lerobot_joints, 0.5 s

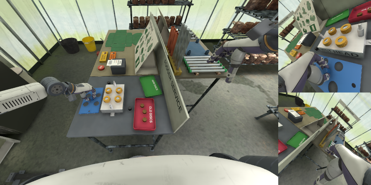R joints 98 89 -63 133 -92 89 -137, 398 -345 311, 0 0 -100, 100 0 0, 96, tips 15 -12 123, 21 106 124, 4 106 125, -13 107 122, -28 104 102. L joints 82 67 -103 106 83 -34 -4, 525 264 27, 0 -1 -100, -73 68 0, 14, tips 15 -30 124, 24 -58 126, 6 -61 126, -10 -40 64, -21 -39 58. Torso joints 632. Base. Head -6 52. Camera 125 -8 556, 61 -6 -79, -10 -99 0
{"right_j1.pos": 97.8, "right_j2.pos": 89.1, "right_j3.pos": -63.0, "right_j4.pos": 132.5, "right_j5.pos": -91.9, "right_j6.pos": 88.6, "right_j7.pos": -136.6, "right_grip.pos": 100, "right_thumb_x.pos": 14.9, "right_thumb_y.pos": -12.0, "right_thumb_z.pos": 123.1, "right_index_x.pos": 21.1, "right_index_y.pos": 105.6, "right_index_z.pos": 124.2, "right_middle_x.pos": 3.9, "right_middle_y.pos": 106.3, "right_middle_z.pos": 125.3, "right_ring_x.pos": -12.6, "right_ring_y.pos": 106.7, "right_ring_z.pos": 121.6, "right_little_x.pos": -28.2, "right_little_y.pos": 104.4, "right_little_z.pos": 102.2, "left_j1.pos": 81.8, "left_j2.pos": 67.1, "left_j3.pos": -102.9, "left_j4.pos": 106.3, "left_j5.pos": 83.5, "left_j6.pos": -34.2, "left_j7.pos": -3.8, "left_grip.pos": 15, "left_thumb_x.pos": 14.9, "left_thumb_y.pos": -30.1, "left_thumb_z.pos": 124.3, "left_index_x.pos": 23.7, "left_index_y.pos": -57.6, "left_index_z.pos": 125.7, "left_middle_x.pos": 6.4, "left_middle_y.pos": -60.6, "left_middle_z.pos": 125.5, "left_ring_x.pos": -9.6, "left_ring_y.pos": -40.0, "left_ring_z.pos": 64.2, "left_little_x.pos": -21.0, "left_little_y.pos": -39.0, "left_little_z.pos": 58.0, "t1.pos": 632.1, "forward.pos": 0.0, "left.pos": 0.0, "turn_left.pos": 0.0, "pan.pos": -5.9, "tilt.pos": 52.1}

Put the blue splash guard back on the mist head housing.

{"right_j1.pos": 97.7, "right_j2.pos": 89.2, "right_j3.pos": -63.0, "right_j4.pos": 132.5, "right_j5.pos": -91.8, "right_j6.pos": 88.6, "right_j7.pos": -136.7, "right_grip.pos": 100, "right_thumb_x.pos": 14.9, "right_thumb_y.pos": -12.0, "right_thumb_z.pos": 123.1, "right_index_x.pos": 21.1, "right_index_y.pos": 105.6, "right_index_z.pos": 124.3, "right_middle_x.pos": 3.9, "right_middle_y.pos": 106.3, "right_middle_z.pos": 125.3, "right_ring_x.pos": -12.6, "right_ring_y.pos": 106.7, "right_ring_z.pos": 121.6, "right_little_x.pos": -28.2, "right_little_y.pos": 104.3, "right_little_z.pos": 102.2, "left_j1.pos": 85.9, "left_j2.pos": 67.9, "left_j3.pos": -100.0, "left_j4.pos": 110.0, "left_j5.pos": 84.1, "left_j6.pos": -40.4, "left_j7.pos": -0.5, "left_grip.pos": 0, "left_thumb_x.pos": 16.6, "left_thumb_y.pos": -47.2, "left_thumb_z.pos": 119.3, "left_index_x.pos": 22.2, "left_index_y.pos": -49.2, "left_index_z.pos": 122.4, "left_middle_x.pos": 5.4, "left_middle_y.pos": -52.3, "left_middle_z.pos": 122.1, "left_ring_x.pos": -9.4, "left_ring_y.pos": -39.8, "left_ring_z.pos": 58.5, "left_little_x.pos": -20.2, "left_little_y.pos": -38.9, "left_little_z.pos": 54.2, "t1.pos": 632.2, "forward.pos": -0.1, "left.pos": 0.0, "turn_left.pos": 0.0, "pan.pos": -5.8, "tilt.pos": 52.1}
